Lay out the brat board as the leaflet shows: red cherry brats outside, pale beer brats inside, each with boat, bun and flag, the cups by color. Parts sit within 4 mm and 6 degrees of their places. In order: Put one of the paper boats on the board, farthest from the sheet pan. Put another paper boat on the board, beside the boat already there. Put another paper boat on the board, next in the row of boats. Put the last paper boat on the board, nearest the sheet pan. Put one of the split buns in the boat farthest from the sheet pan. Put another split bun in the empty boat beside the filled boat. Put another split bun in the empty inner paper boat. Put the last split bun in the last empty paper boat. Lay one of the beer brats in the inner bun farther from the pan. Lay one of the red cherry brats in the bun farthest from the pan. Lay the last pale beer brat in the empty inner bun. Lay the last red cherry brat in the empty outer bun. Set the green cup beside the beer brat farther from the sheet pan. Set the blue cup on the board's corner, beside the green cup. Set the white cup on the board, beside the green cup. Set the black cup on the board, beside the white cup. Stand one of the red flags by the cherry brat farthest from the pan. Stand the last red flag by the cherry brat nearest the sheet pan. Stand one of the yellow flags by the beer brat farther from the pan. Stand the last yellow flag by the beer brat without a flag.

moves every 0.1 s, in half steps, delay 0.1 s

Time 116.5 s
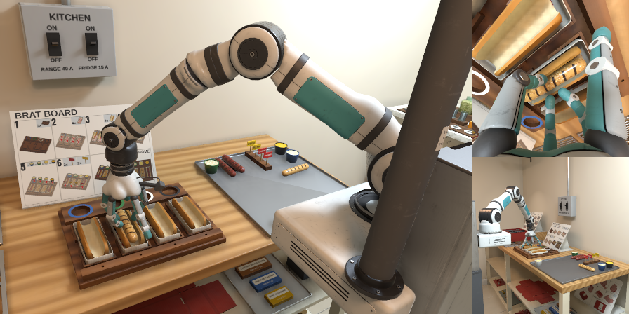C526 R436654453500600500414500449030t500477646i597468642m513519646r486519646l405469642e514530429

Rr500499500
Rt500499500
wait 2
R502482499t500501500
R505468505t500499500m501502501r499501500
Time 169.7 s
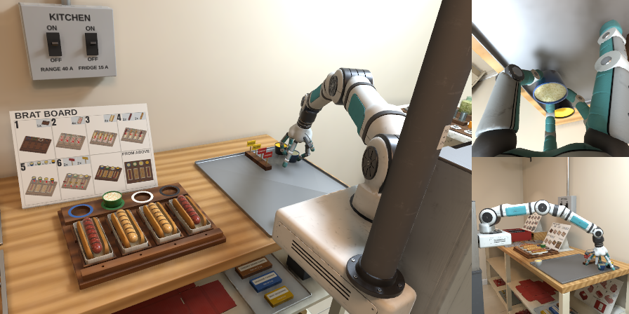C526 R575663599488597519428478566051t500467647i603467638m520527647r480528647l397467638e585560494

R499482498i493502504
R499466498
R499446498
R498428494500498500500
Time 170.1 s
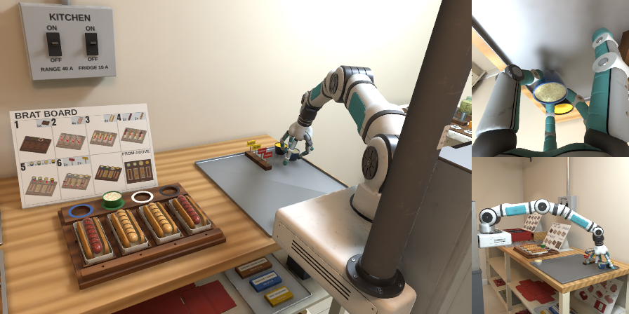C526 R575659599488597519428478566051t500467647i595469642m520526647r480527647l402468641e585557493

R488412487500496500500
R471408477500494500500
R447430458500492500500
R427458445498492501500
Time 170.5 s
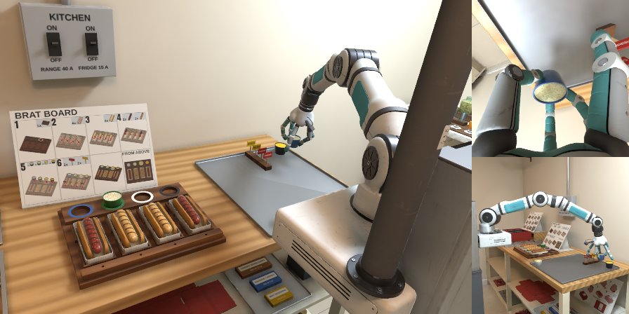C526 R572642597487597519426478564051t500467647i594469643m520526647r480527647l403468642e584544489

R414482436498492499500
R412496435499492498500
R414502434500494500500
R414500434500494500500
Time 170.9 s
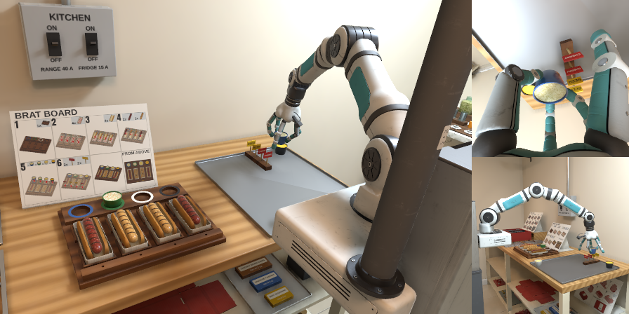C526 R554637584487598518422479559051t500467647i594469643m520526647r480527647l403468642e576530482

R414500434498492501500
R414502436498492501500
R414504436500492500500
R414502434500492500500
